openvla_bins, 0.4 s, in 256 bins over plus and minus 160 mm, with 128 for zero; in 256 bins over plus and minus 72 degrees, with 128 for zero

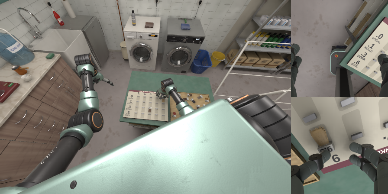R 151 -10 910, -1 35 94, -92 -38 13, 31, tips 0 -24 144, 12 25 146, -12 24 146. L -314 -66 706, 0 50 87, 91 -35 20, 126, tips 0 75 145, 12 -74 147, -12 -74 147. Base. Head -24 60. Camera 830, 0 -50 -87

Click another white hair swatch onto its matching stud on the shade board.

127 125 124 128 128 128 73 128 126 129 128 128 128 128 128 128 128 128 128 128 128 128 255 128 128 128 128 128 128 128 128 128 128 128 128 128 128
